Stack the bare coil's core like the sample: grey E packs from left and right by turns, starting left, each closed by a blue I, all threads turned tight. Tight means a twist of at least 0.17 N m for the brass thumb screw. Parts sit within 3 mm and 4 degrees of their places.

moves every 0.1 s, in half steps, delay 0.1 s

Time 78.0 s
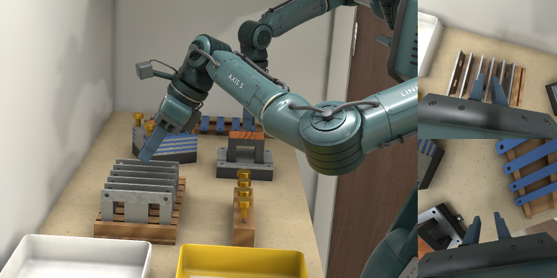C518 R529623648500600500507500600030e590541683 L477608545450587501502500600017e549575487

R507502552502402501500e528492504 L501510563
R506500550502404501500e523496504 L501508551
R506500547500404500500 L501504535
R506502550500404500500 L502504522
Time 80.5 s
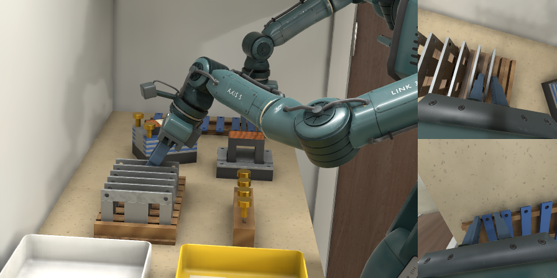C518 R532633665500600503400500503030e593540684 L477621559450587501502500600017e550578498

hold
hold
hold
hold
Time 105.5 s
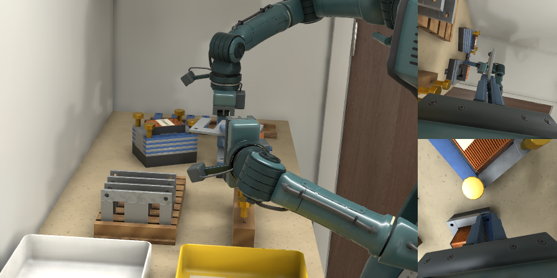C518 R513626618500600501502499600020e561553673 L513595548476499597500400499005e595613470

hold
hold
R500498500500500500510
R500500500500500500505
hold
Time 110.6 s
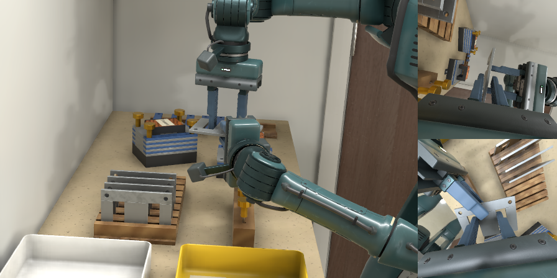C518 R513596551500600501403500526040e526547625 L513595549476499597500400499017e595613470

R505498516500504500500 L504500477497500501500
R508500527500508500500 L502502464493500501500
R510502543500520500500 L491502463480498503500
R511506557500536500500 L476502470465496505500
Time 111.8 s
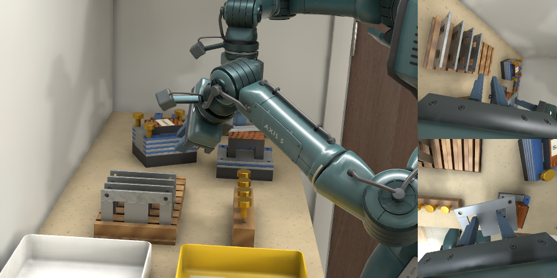C518 R519603588500600500481500598040e544550659 L492600539461571558507439579017e566589461

R513518588501596498500e569490557 L445528492431492512500
R514518586500596500500e573490553 L451524493441492510500
R514518586502596501500 L464518495454494508500
R514518586502594501500 L477510496469496506500
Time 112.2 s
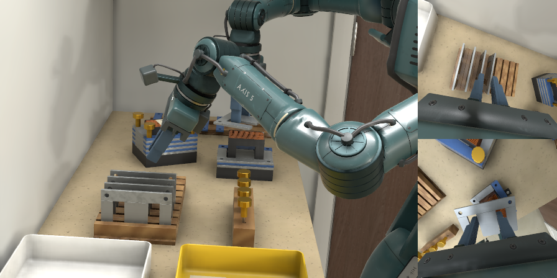C518 R522607606501600499550500586040e559548672 L480606538452586515504485599017e553578473

R513520583500592500500 L489506496483498502500
R511522582500592500500
R510528572502578501500
R509538558503562499500
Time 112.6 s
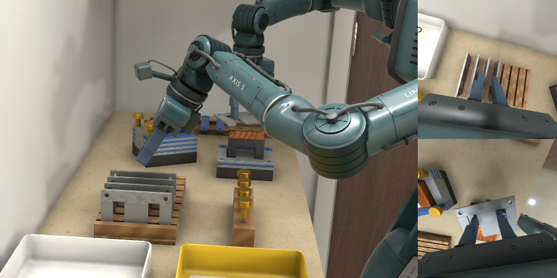C518 R525612624500600499594500534040e575546680 L477607537450587501502500600017e550575479

R508544539501544498500 L500500500
R503544523500526500500
R501536510502512501500
R501526503
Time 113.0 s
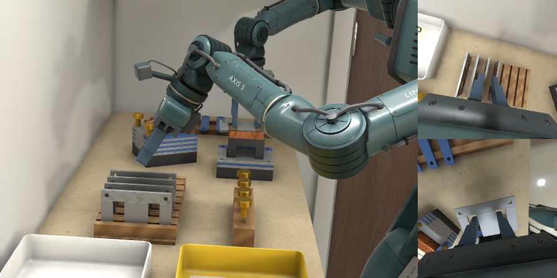C518 R526621634500600500600500500040e581545681 L477607537450587501502500600017e550575479

R500514500
hold
hold
hold
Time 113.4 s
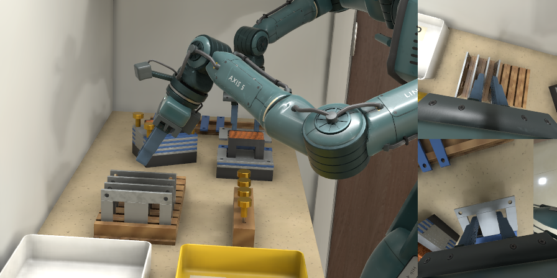C518 R526625634500600501600500498040e580546681 L477607537450587501502500600017e550575479

hold
hold
R500496500
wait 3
R500498496
R500500491
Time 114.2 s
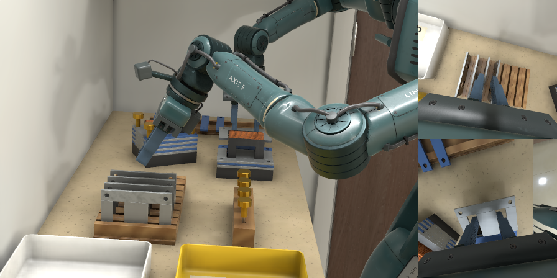C518 R526625634500600501600500498040e580546681 L477607537450587501502500600017e550575479

R500504484
R500506479
R500504475
R500502472
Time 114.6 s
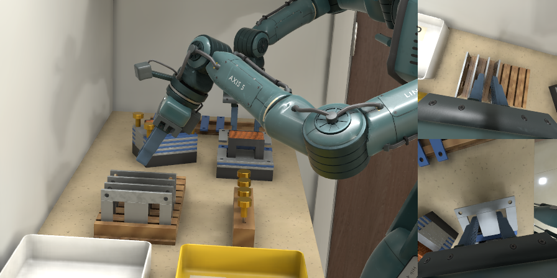C518 R526626631500600501600500498040e578547680 L477607537450587501502500600017e550575479

R500500472
R500500472
R500500472
R500498468
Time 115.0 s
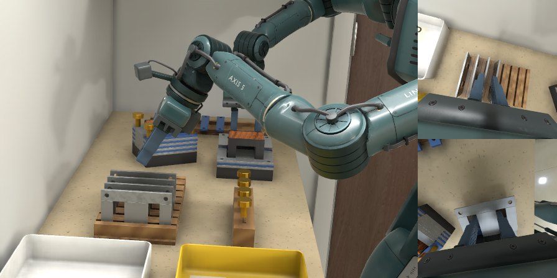C518 R526626625500600501600500498040e572550678 L477607537450587501502500600017e550575479

R499498469
R499500474e478504490
R500502484e485498494
R500500491
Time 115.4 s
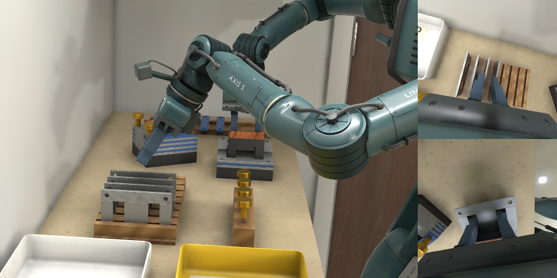C518 R526626619500600501600500498040e569551677 L477607537450587501502500600017e550575479

hold
hold
hold
R500498500500502500510
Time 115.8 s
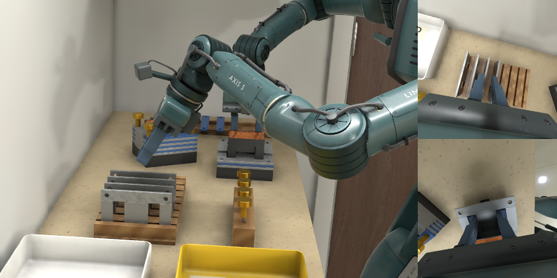C518 R526627618500600501600500498040e568551676 L477607537450587501502500600017e550575479

R500498500500502500508
hold
hold
R500498500
R500494500
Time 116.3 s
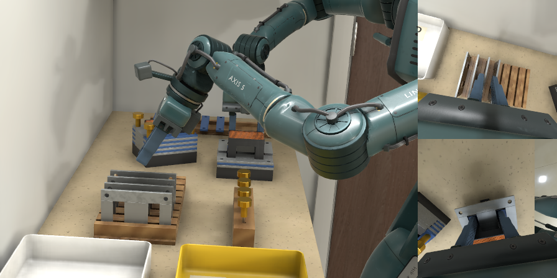C518 R526626618500600501600500497048e568551676 L477607537450587501502500600017e550575479

R500488504
R500484512
R501486526499500502500
R501492547
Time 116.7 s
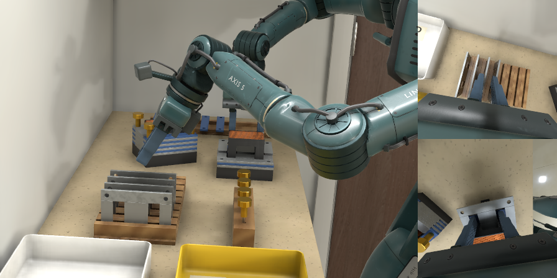C518 R526624619500600501600500497048e569550677 L477607537450587501502500600017e550575479

R502498557
R502506554
R501514535
R501518514
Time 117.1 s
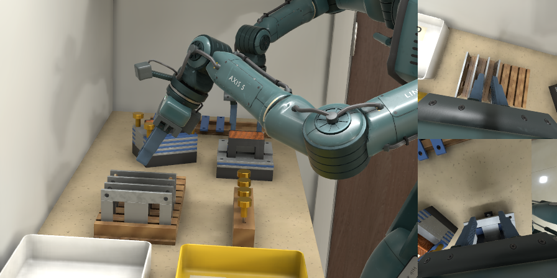C518 R526624630499600500600501497048e578547680 L477607537450587501502500600017e550575479

R499514497
R500508484
R499502477
R500500472
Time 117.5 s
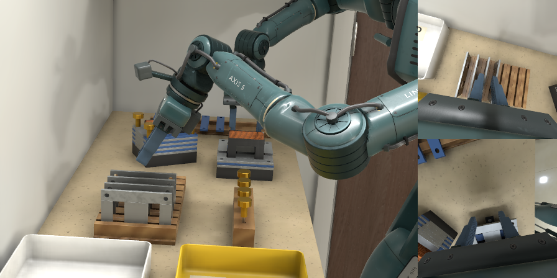C518 R526626630499600500600501497048e577547680 L477607537450587501502500600017e550575479

R498500471
R499500474
R500500479
R501500487
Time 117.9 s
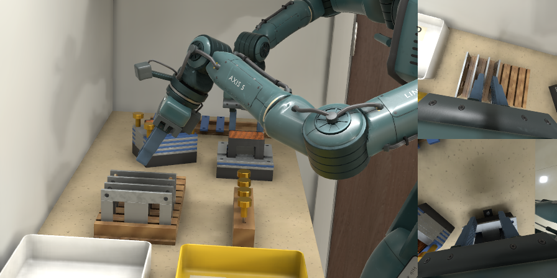C518 R526626624499600500600501497048e572549678 L477607537450587501502500600017e550575479

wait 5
R501502498
hold
hold
hold
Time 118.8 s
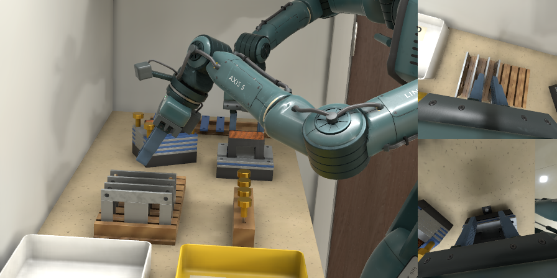C518 R526627623499600500600501497048e572550678 L477607537450587501502500600017e550575479

R498494503500498500500
R498486508500494500500
R497478517500482500500
R495476525500468500500
R491480536500446500500
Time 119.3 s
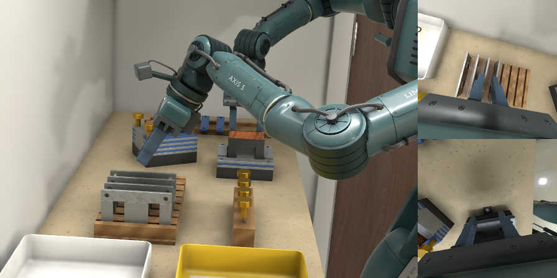C518 R526623625499600500600501506048e575548679 L477607537450587501502500600017e550575479

R488488546500426500482
R486496549500414500500
R486502549501408498500 L499500502
R486504549500406500500 L501504507
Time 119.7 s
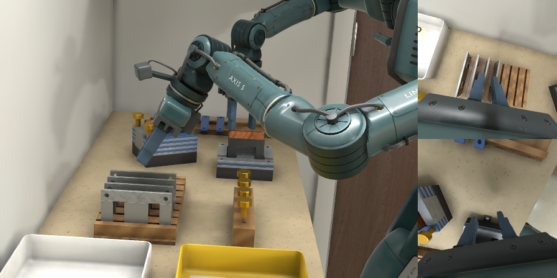C518 R524621633499600500586501551038e579546681 L477607537450587501502500600017e550575479

R485506551500404500500 L501508514
R485504551502404501500 L502512522
R486504549502402501500 L500516528
R486504549500402500500 L500514525
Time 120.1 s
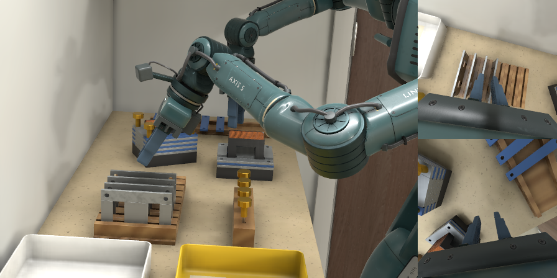C518 R520622645500600500524500597030e583545682 L477609541450587501502500600017e550576482

R486504549500404500500 L501510519
R486504549502406501500 L500506509
R485504551502402501500 L501502503
R485504551501404498500
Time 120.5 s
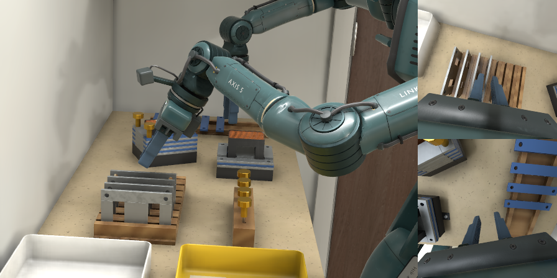C518 R517623656499600500456500590030e584544682 L477611544450587501502500600017e549576484

R485504551501404498500
R487506548502406501500
R488508546502410501500
R489512540500424500500
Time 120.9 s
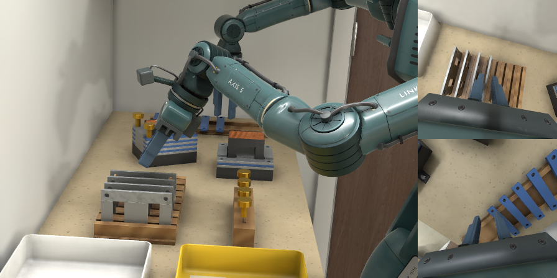C518 R514624667500600500408500540030e583545682 L477611544450587501502500600017e549576484

R490516529500442500500
R495518518500464500500
R498514508500482500500
R499508502
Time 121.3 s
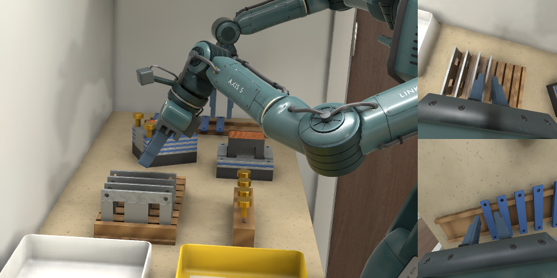C518 R512627672500600500400500504030e582546682 L477611544450587501502500600017e549576484

hold
hold
hold
R500502496502500501500 L500508500
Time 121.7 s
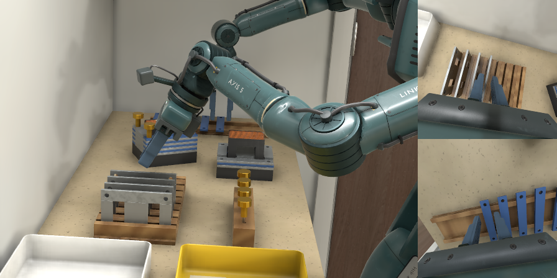C518 R512628672500600500400500503030e582546682 L477611544450587501502500600017e549576484

R500506488 L500520500
R499512477503500499500 L500536500
R499516469505500498500 L499544502
R499518474 L500540500
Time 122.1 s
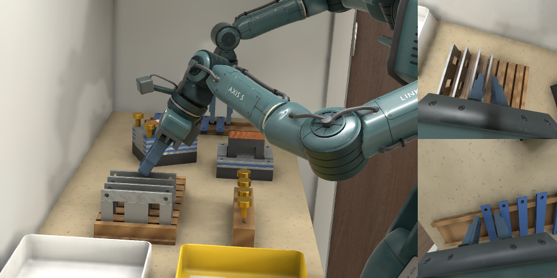C518 R512630669500600502400500503030e581546681 L477616544450587501502500600017e550578484

R501516482503500499500 L500526500
R502512492 L500514500
R499508497
hold
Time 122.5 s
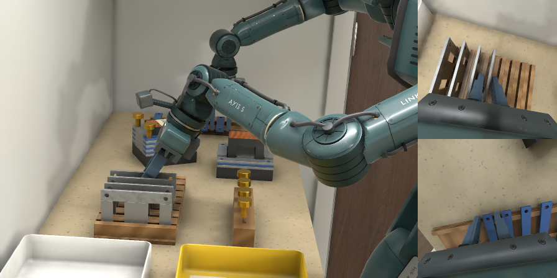C518 R512633666500600504400500503030e579548681 L477621544450587501502500600017e552580485

hold
R500500500500500500480 L500498500500500500483
hold
L500500500
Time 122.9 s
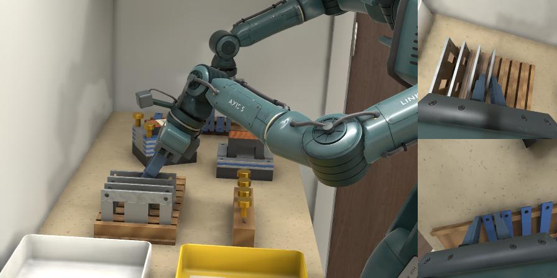C518 R512633666500600504400500503025e579548681 L477621544450587501502500600008e552580485

hold
hold
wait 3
R500492500 L500492500
R500484500 L502482501
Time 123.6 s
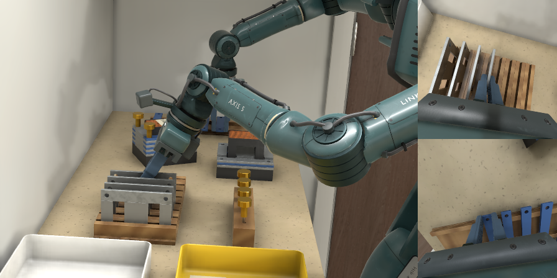C518 R512633666501600504400500503020e579548681 L477621544450587501502500600005e552580485

R500474496499504502500 L502464501504500500500
R501464487500510500500 L505452503510502499500
R500456468502520501500 L510444506522502498500
R501456450502530501500 L516442509532504495500
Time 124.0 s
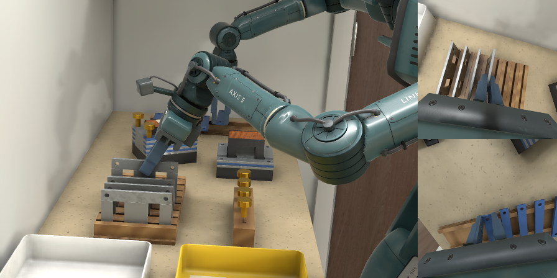C518 R512627664500600503400500508020e580547681 L478613545451587506503495600005e551579484

R500460427499544502500 L522450506542506494500e515510453
R500466406497554501500 L527454509550506494500
R499474392499562502500 L534464510553506491500
R500478385500568500500 L536470509555508492500
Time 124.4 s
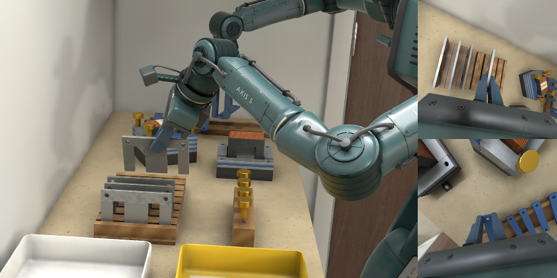C518 R512619647500600503409499541020e578547680 L483603546456582536506463593005e554581475

R501480381497572501500 L542480508555506492500
R501480384499572502500e441518471 L545486505552506493500
R500478385499570502500 L549490507552508493500
R499478384497570501500 L550492505555508492500
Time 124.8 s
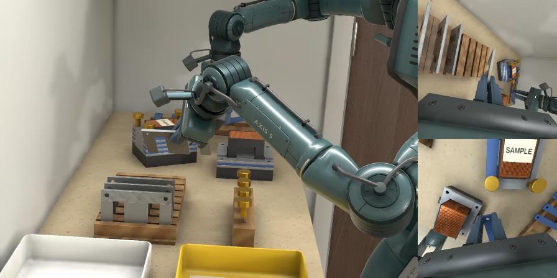C518 R512614619500600502446498584020e562553673 L494599548464561571507426567005e568594466

R500484387497568501500 L551492504555506492500
R501492397497564501500 L549492503555506492500
R502506416497552501500 L549490503553508491500
R500518436497540501500 L549490503553508491500
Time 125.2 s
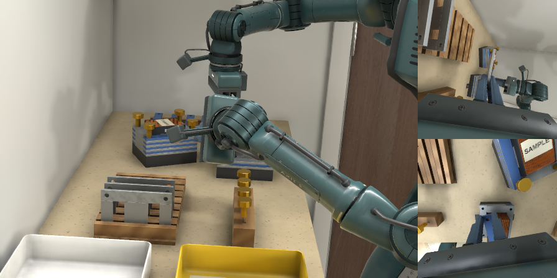C518 R512612599500600501485499599020e551557664 L503597549471533590505407536005e580603464

R500526459499526502500 L543490501548506493500
R501528478499516502500 L535492499538504494500
R501524489 L526494499527504497500
R500516496e498502496 L516496500517502498500
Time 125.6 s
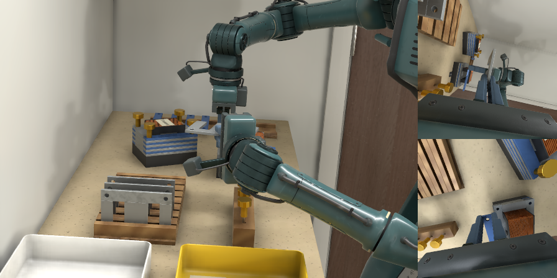C518 R512617591499600500503500600020e546562658 L512595548475504597501400505005e592611468

R500508500e498496499
L502498501503500499500
hold
hold
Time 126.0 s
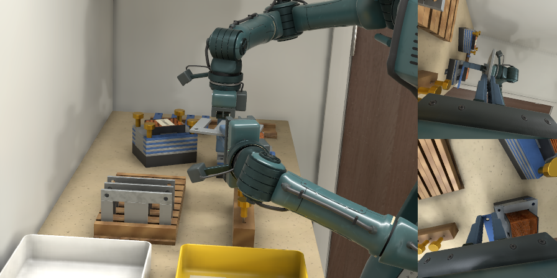C518 R512619590499600500503500600020e546562658 L513595548476499597500400499005e595612470

R501504507
R501510514
R502516524
R502520529
R503522527
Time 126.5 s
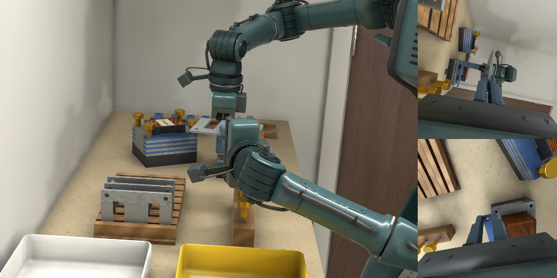C518 R512621593499600500503500600020e548562660 L513595548476500597500400499005e595612470

R501518519
R500510512
R502504505
hold
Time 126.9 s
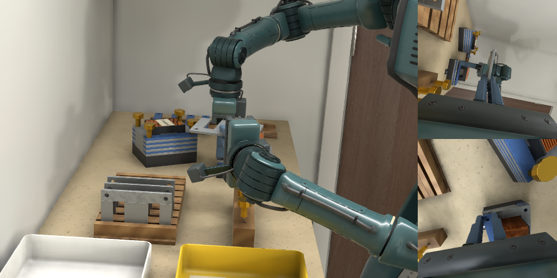C518 R512625598499600500503500600020e551562662 L513595548476500597500400500005e595612470

R500500500
R500500500
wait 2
R500500500500500500510
R500500500500500500505
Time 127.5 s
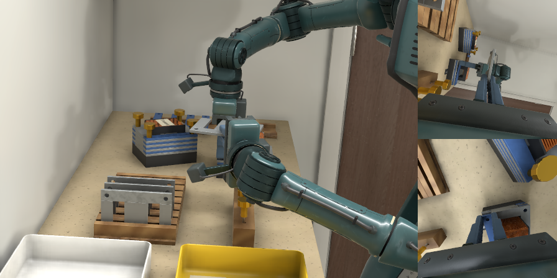C518 R513625598499600500502500600020e551562662 L513595548476500597500400500005e595612470

hold
hold
R500494500
R500486500
R498470499
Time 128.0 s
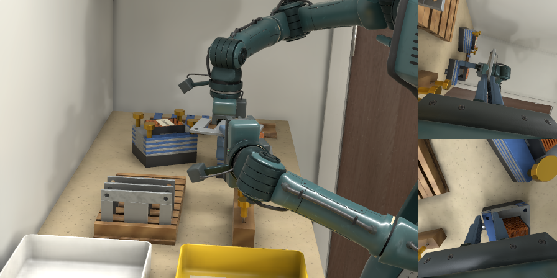C518 R512625598499600500502500600025e551562663 L513595548476500597500400500005e595612470

R497454501
R497436501
R496422500
R495418493500494500500
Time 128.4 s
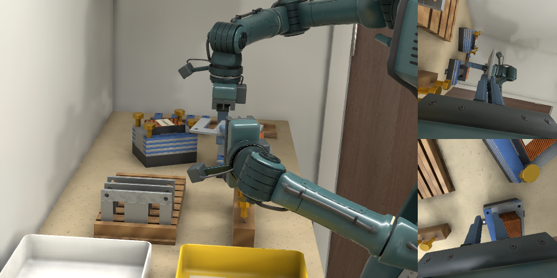C518 R512613598499600500502500600025e550558663 L513595548476500597500400500005e595612470

R496424482500486500500
R499436461500470500500e468476475
R501450436503450499500
R503464414503432499500
